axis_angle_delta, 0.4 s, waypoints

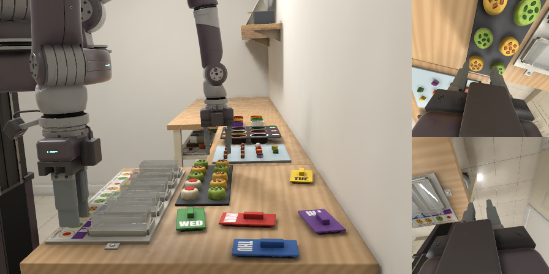R 225 -367 108, 0 0 -100, 0 -100 0, 28. L 406 256 67, 0 0 -100, -99 -10 0, 50. Base. Camera 487 -948 330, -9 98 -18, 100 9 -4

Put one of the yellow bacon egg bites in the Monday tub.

right position: 0.0 -0.1 0.0
left position: 1.1 1.1 -0.1; rotation: 0.05 -0.04 -1.00 5.8
base: 0.0 0.0 0.0
